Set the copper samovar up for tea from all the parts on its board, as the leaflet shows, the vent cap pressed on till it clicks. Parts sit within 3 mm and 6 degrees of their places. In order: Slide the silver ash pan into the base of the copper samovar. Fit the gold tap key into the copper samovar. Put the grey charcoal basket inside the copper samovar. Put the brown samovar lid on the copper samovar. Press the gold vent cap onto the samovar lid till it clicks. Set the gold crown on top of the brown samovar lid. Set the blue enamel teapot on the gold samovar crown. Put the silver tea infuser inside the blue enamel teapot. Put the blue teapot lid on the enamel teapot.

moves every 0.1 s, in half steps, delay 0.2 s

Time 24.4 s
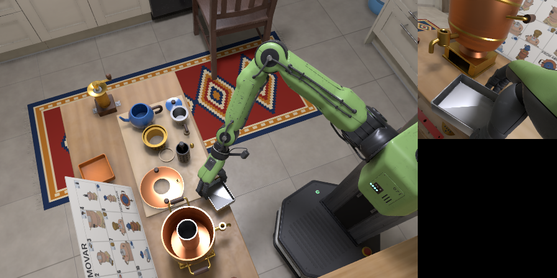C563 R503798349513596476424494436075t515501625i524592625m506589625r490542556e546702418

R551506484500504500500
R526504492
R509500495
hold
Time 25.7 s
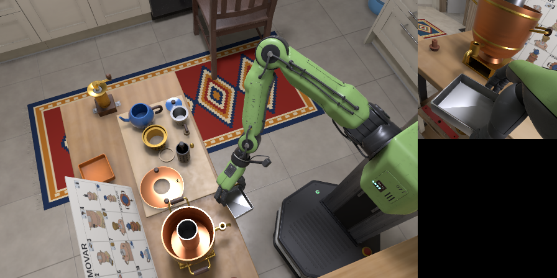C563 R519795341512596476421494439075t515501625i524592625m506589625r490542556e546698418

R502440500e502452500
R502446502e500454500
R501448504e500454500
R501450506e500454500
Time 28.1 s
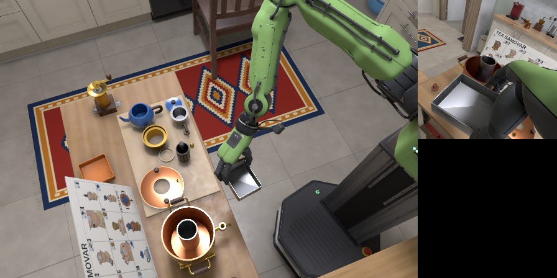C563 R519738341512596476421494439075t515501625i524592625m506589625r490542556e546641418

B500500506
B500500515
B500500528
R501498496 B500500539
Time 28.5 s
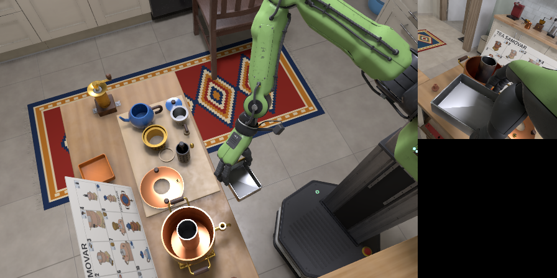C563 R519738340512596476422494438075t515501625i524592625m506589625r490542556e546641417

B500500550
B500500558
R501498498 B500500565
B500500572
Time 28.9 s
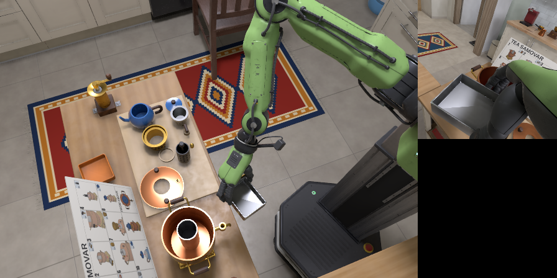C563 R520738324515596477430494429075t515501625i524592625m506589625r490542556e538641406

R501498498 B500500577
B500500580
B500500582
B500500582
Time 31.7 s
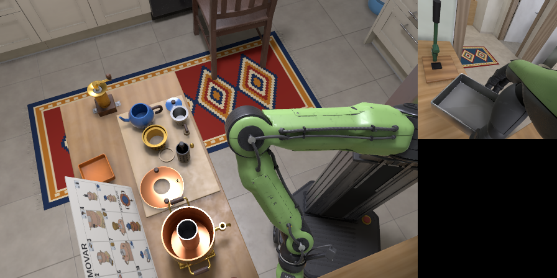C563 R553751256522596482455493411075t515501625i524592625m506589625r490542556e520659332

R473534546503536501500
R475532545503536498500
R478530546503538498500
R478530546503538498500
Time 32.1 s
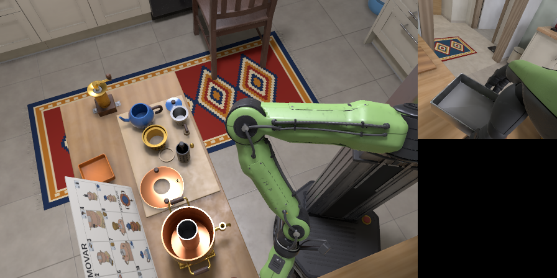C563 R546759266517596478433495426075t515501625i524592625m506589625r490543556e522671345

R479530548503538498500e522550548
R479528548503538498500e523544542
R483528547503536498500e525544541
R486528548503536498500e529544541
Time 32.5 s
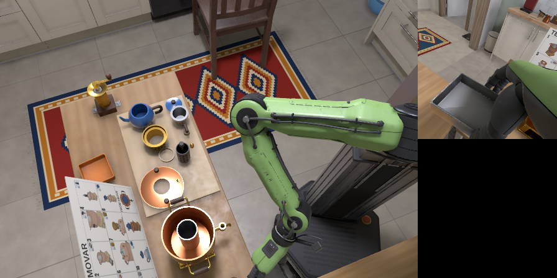C563 R542765274514596476417498444075t515501625i524592625m506589625r490543556e526682356

R489528545503536498500e531544540
R489526545502536496500e532542534
R491528544502538496500e534542533
R494528545502538496500
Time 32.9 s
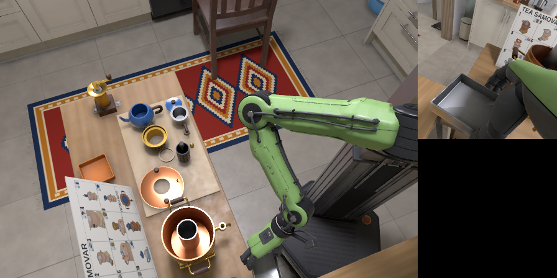C563 R538772285509597475404501471075t515501625i524592625m506589625r490543556e532691365

R495528544502538496500
R496528541502536496500
R498530540502536496500
R499530539502536496500
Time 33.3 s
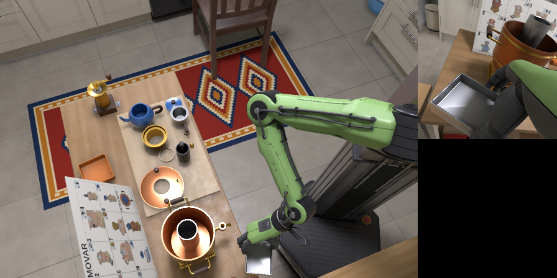C563 R537778294505597475400504498075t515501625i524592625m506589625r490543556e539700371

R499530539502538496500
R498530537501538497500
R499530534502538499500
R499530534502536499500
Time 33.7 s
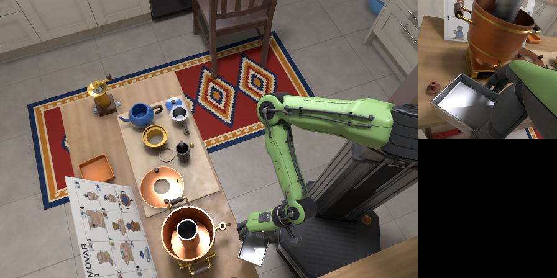C563 R536784302500597475403507525075t515501625i524592625m506589625r490543556e547708375

R495530532503536501500
R492530532501538502500
R485530529501538504500
R476528525502536506500
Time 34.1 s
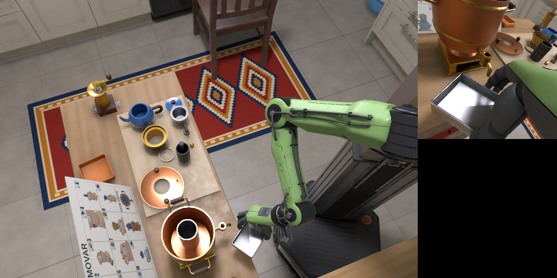C563 R535791309494597477413506550075t515501625i524592625m506589625r490543556e554715376

R467526522501536509500
R460526519501536512500
R451524516502532513500
R443524511502528513500
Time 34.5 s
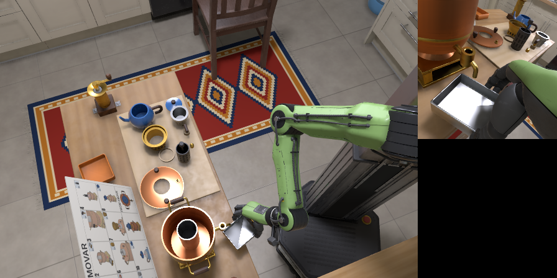C563 R529797315483597480430502571075t515501625i524592625m506589625r490543556e558720374

R450526504501518509500
R467524498499508503500
R483514497
hold
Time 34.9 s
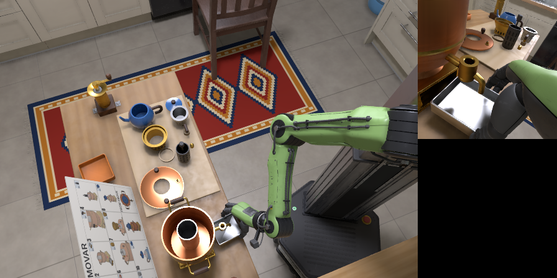C563 R518803317474595485443497582075t515501625i524592625m506589625r490543556e558724368

hold
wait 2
R499500498
R495502496500502500500
R494504494
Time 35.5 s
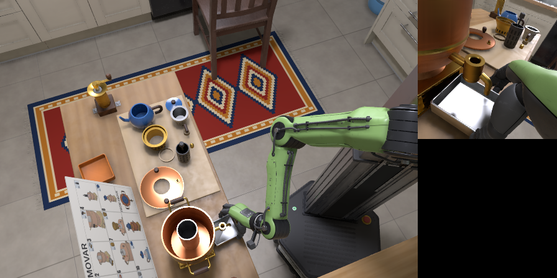C563 R517804316474595485443497582075t515501625i524592625m506589625r490543556e558725366

R495504496
R494502499
R494500499
R493498500498500501500
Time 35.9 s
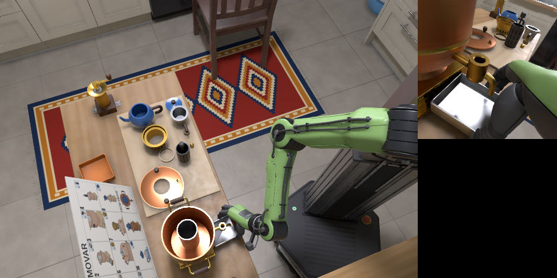C563 R516805316473595485444497583075t515501625i524592625m506589625r490543556e558726365

R494498502
R495500503
R497500502500500500500
R496498501
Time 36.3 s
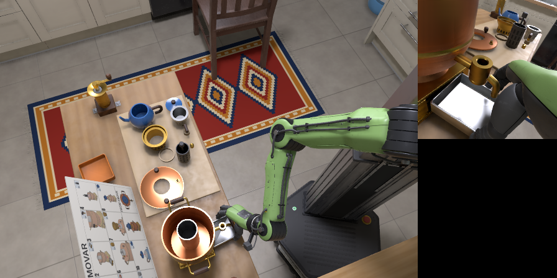C563 R515805315473595484443497582075t515501625i524592625m506589625r490543556e558726365

R496498498500502500500
R498500494499508503500
R501500490499512503500
R502500489499514503500
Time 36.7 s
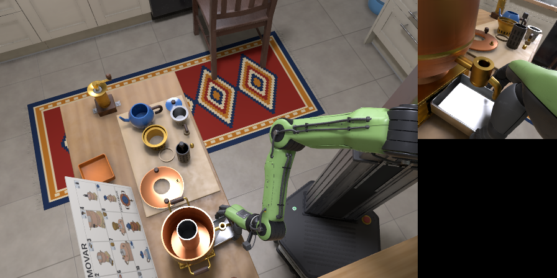C563 R514805315472595484444497583075t515501625i524592625m506589625r490543556e558726364

R503500491498512501500
R503500493498508501500i498481500
hold
hold
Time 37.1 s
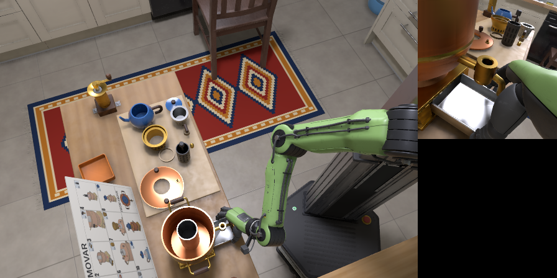C563 R514805314470594486451497587075t515501625i524592625m506589625r490543556e559728361

hold
Rt501518500i500490500m500491499
Rt499500500i501500500m500499500
Rt500499500i500502500m500501500
Rt500498500i500503500m500503500
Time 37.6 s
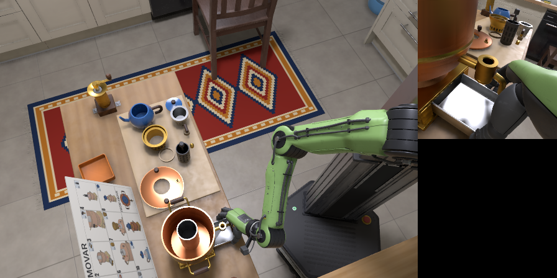C563 R514805313469594486453497588075t515500625i523592625m505589625r490543556e559729360

Rt500498500i500504500m500504500
Rt500495500i500505500m500509500r500499502
Rt500496500i500504500r500498506
Rt500499500m501505500r500497507
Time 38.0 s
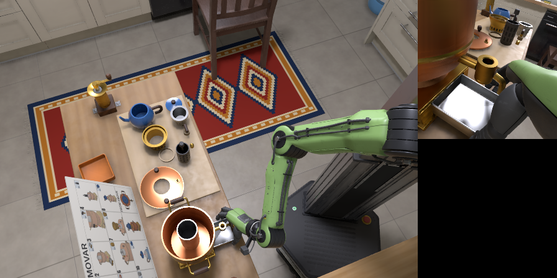C563 R514805313469594486452497588083t515496624i524596625m505593625r490543556e559729360

Rm501501500r500498506
Rr500500504
R500494500r500500503
R503486501501498502500
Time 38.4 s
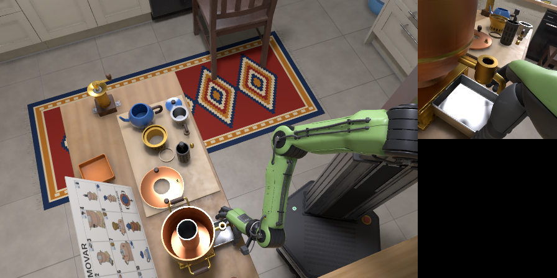C563 R514805313469594486452497588090t515494624i524599625m506600626r490540564e559729360

R506476501502496503500r500500501
R507468503502496503500
R507466503502496503500
R507468503501496504500
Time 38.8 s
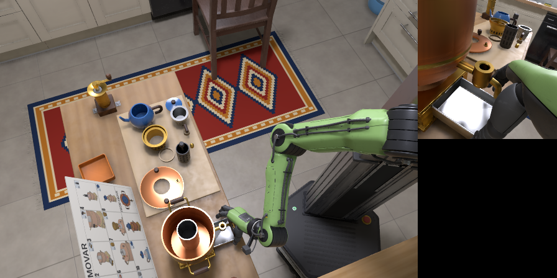C563 R515802313468594487451496587090t515494624i524599625m506600626r490540566e558728361

R505478504
R503490501
hold
hold
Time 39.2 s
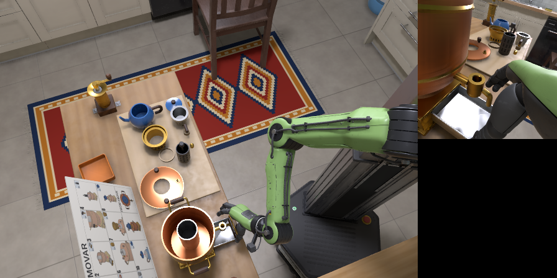C563 R516796314466593486449494586090t515494624i524599625m506600626r490540566e556724364

hold
R502500503505496497500
R504500507508490494500
R507502510515484490500
R508504512518480488500
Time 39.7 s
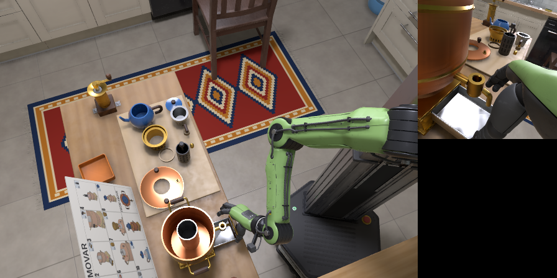C563 R516796314467594487448493585090t515494624i524599625m506600626r490540566e556724364

R509504513522478486500
R512502514523476485500
R513502516525476483500
R511504517525476483500
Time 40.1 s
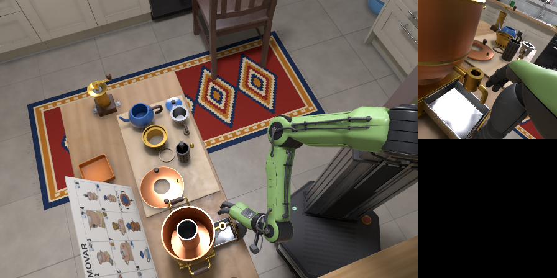C563 R518797317476597495437488576090t515494624i524599625m506600626r490540566e556724366

R511504517525476483500
R511502517525476483500
R511502517525476483500
R511502517524476482500
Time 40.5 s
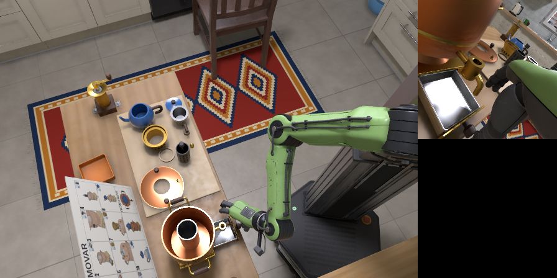C563 R520798321487599510423483561090t515494624i524599625m506600626r490540566e556723367

R513502516524476482500
R513502516522476483500
R512502518522476483500
R512502518524476482500
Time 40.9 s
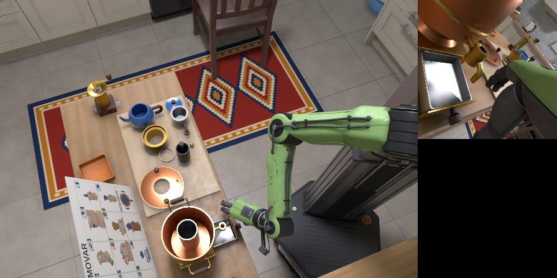C563 R523798325496596526411484543090t515494624i524599625m506600626r490540566e556723368

R511502517524476482500
R511502517523476480500
R511500517523476480500
R513500516521476481500
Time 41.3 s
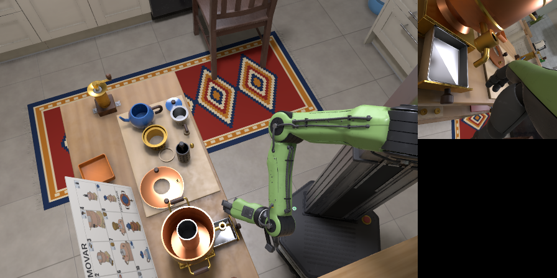C563 R526798329502591542404491525090t515494624i524599625m506600626r490540566e557723369

R511500517521476481500
R511500517523476480500
R511500517523476480500
R511500517523476480500
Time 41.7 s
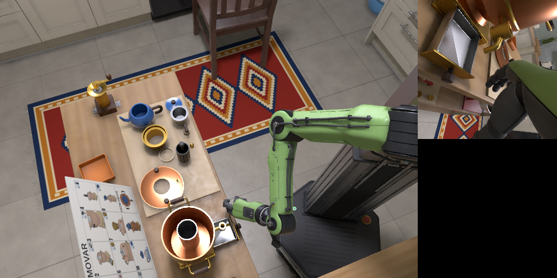C563 R528798333505582556400502507090t515494624i524599625m506600626r490540566e557722370

R511500517520476480500
R511500517520476480500
R510498515520476480500
R510498515522476478500
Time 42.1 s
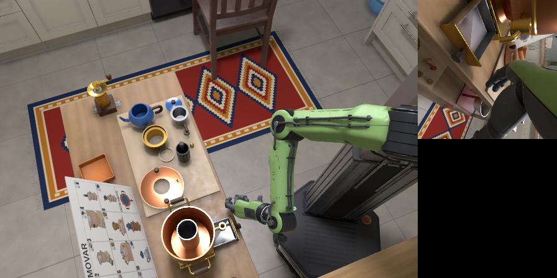C563 R530798337506572569401515492090t515494624i524599625m506600626r490540566e558722371

R509498518522476478500
R509498518522476478500
R509498518520476480500
R511498517520476480500
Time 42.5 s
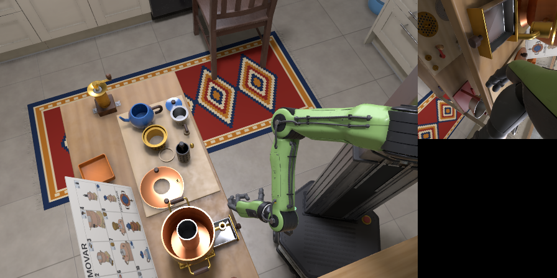C563 R532797341502560580407531479090t515494624i524599625m506600626r490540566e559722372

R510498515522476478500
R508498516522476478500
R508498516520476480500
R508498516520476480500
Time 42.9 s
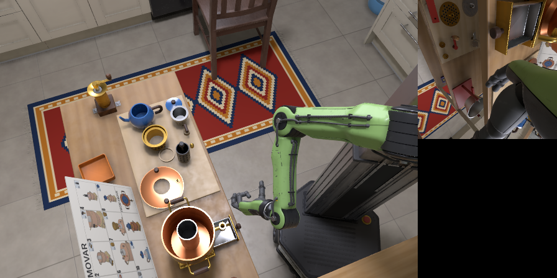C563 R534796345495548588418549469090t515494624i524599625m506600626r490540566e560722373

R508498516522478478500
R507500517520478480500
R504500509513486487500
R502500503
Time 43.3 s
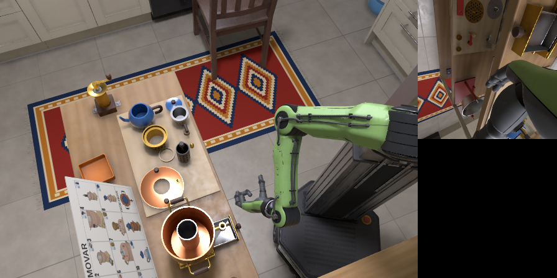C563 R535795349485534593435568465090t515494624i524599625m506600626r490540566e562723375

hold
hold
R504498507509490492500
R506498513517482482500
R507498517519478478500
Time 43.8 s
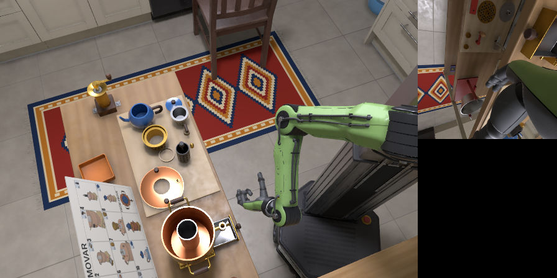C563 R535795350481530594441573465090t515494624i524599625m506600626r490540566e562723375

R507498517519476478500
R507496517521476477500
R507498517521478477500
R505498516521478477500
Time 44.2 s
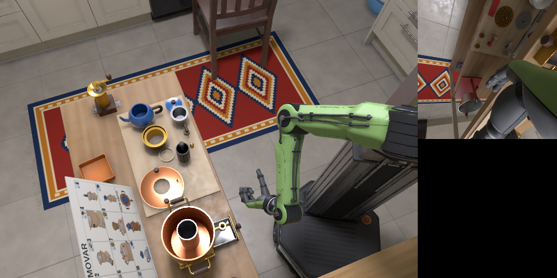C563 R536794353471521593458585468090t515494624i524599625m506600626r490540566e563723376

R505498516521478477500
R507498517521478477500
R505498518521478477500
R504498517521478477500
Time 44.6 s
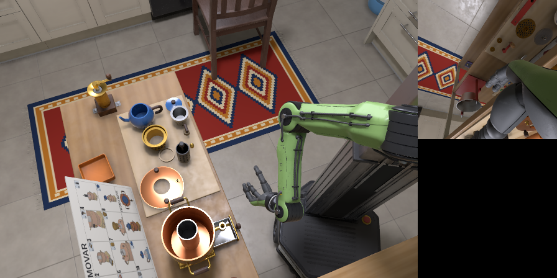C563 R537793357458513590478594476090t515494624i524599625m506600626r490540566e565723378

R504498517521478477500
R505498516521478477500
R505498516520478475500
R505498516520478475500
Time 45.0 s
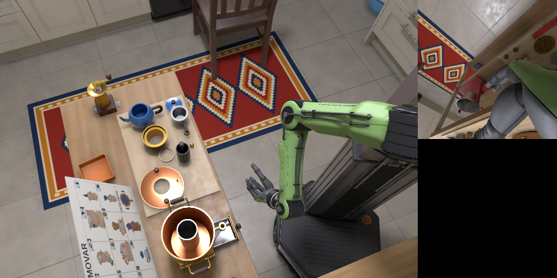C563 R537793360447509584495599487090t515494624i524599625m506600626r490540566e567723379

R504498517520480475500
R504500517521480477500
R504500517520480475500
R504498517520480475500
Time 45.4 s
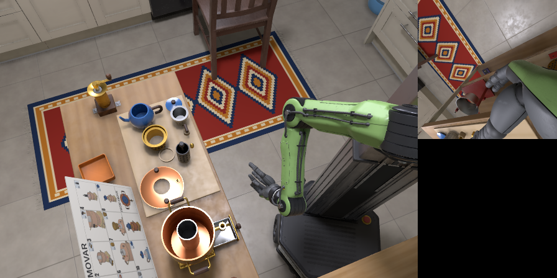C563 R538792363434508575516599504090t515494624i524599625m506600626r490540566e568722381

R504498517520480475500
R503498515520480475500
R503500515521480474500
R505500516521480474500
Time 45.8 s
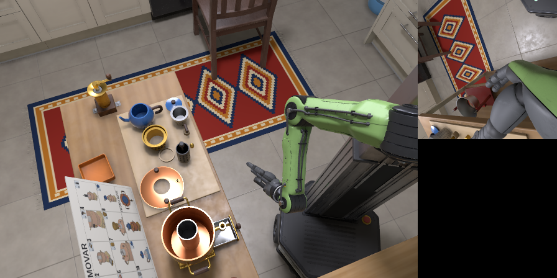C563 R538792366425510566531593521090t515494624i524599625m506600626r490540566e570722383

R505500516520480475500
R503500515518480473500
R503500515520480475500
R504500517521482474500
